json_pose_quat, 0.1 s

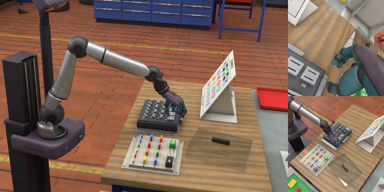R 583 253 94, 0 1 -100, 98 22 0, 41, tips 15 19 124, 23 74 125, 7 75 125, -10 41 65, -21 39 60. Base. Camera 1057 -1339 935, -34 85 -41, 92 38 3
{"arm": {"position": [0.583, 0.253, 0.094], "rotation": [0.005, -0.624, -0.781, -0.004], "gripper": 0.041, "thumb": [0.015, 0.019, 0.124], "index": [0.023, 0.074, 0.125], "middle": [0.007, 0.075, 0.125], "ring": [-0.010, 0.041, 0.065], "little": [-0.021, 0.039, 0.060]}, "base": [0.000, 0.000, 0.000]}

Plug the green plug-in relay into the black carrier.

{"arm": {"position": [0.606, 0.182, 0.085], "thumb": [0.015, 0.018, 0.124], "index": [0.023, 0.075, 0.125], "ring": [-0.010, 0.040, 0.065]}}
